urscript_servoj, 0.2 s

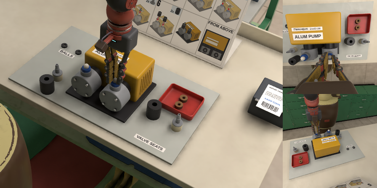R joints 19 7 39 101 0 34 -22, 488 -156 951, 0 0 -100, 5 -100 0, 13. Torso joints 270. Camera -322 -680 1880, 61 33 -72, 55 -83 9
servoj([0.3295, 0.1223, 0.6740, 1.7545, 0.0001, 0.5915, -0.3826])
rq_move(229)
set_torso([0.270])

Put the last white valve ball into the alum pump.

servoj([0.3299, 0.1233, 0.6755, 1.7548, 0.0005, 0.5893, -0.3833])
rq_move(202)
